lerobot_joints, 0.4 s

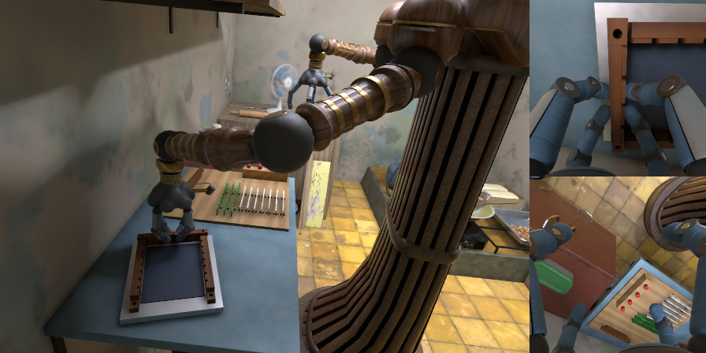R joints 98 83 -86 146 90 -98 -42, 372 -412 298, 0 0 -100, 0 100 0, 157, tips 0 -89 179, 89 0 179, 0 88 179, -88 0 179. L joints 60 78 -109 94 76 -73 21, 667 383 53, 0 1 -100, -95 31 1, 29, tips 0 24 178, 24 -1 178, 1 -24 178, -24 0 178. Torso joints 457. Base. Camera 262 1150 665, 17 -89 -43, -97 -22 8
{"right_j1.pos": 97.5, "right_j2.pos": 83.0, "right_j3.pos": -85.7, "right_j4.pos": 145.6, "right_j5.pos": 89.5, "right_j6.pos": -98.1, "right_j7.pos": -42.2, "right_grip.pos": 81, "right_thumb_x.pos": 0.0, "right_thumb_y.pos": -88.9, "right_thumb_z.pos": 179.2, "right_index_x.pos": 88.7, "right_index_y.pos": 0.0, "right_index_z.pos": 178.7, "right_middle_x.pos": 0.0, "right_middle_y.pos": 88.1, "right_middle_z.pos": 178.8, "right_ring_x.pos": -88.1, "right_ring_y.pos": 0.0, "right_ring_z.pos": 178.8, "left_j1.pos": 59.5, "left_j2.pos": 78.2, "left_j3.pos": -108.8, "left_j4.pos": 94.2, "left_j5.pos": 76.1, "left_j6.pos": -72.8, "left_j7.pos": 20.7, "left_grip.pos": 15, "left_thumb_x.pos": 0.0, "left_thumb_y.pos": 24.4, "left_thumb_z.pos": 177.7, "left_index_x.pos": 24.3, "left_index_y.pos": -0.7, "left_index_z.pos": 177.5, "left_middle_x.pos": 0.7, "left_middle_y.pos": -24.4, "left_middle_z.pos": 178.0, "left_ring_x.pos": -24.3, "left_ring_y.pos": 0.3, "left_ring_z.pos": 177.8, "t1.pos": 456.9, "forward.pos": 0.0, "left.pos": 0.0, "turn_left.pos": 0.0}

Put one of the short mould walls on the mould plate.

{"right_j1.pos": 97.5, "right_j2.pos": 83.0, "right_j3.pos": -85.7, "right_j4.pos": 145.6, "right_j5.pos": 89.5, "right_j6.pos": -98.1, "right_j7.pos": -42.2, "right_grip.pos": 81, "right_thumb_x.pos": 0.0, "right_thumb_y.pos": -89.3, "right_thumb_z.pos": 179.6, "right_index_x.pos": 89.1, "right_index_y.pos": 0.0, "right_index_z.pos": 178.7, "right_middle_x.pos": 0.0, "right_middle_y.pos": 88.4, "right_middle_z.pos": 178.7, "right_ring_x.pos": -88.4, "right_ring_y.pos": 0.0, "right_ring_z.pos": 178.7, "left_j1.pos": 59.6, "left_j2.pos": 77.8, "left_j3.pos": -109.0, "left_j4.pos": 93.9, "left_j5.pos": 75.7, "left_j6.pos": -72.5, "left_j7.pos": 20.5, "left_grip.pos": 7, "left_thumb_x.pos": 0.0, "left_thumb_y.pos": 19.6, "left_thumb_z.pos": 175.3, "left_index_x.pos": 18.4, "left_index_y.pos": 4.3, "left_index_z.pos": 174.6, "left_middle_x.pos": -4.0, "left_middle_y.pos": -18.5, "left_middle_z.pos": 175.5, "left_ring_x.pos": -19.0, "left_ring_y.pos": -3.3, "left_ring_z.pos": 175.5, "t1.pos": 456.9, "forward.pos": 0.0, "left.pos": -0.1, "turn_left.pos": 0.0}
